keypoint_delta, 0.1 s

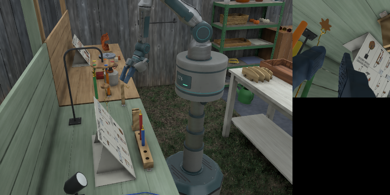R -145 616 1457, -46 77 -44, 69 0 -72, 28. Base. Camera 1676, -1 45 89, 100 2 0

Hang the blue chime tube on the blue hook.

R529514450497501511492501507 B500500500
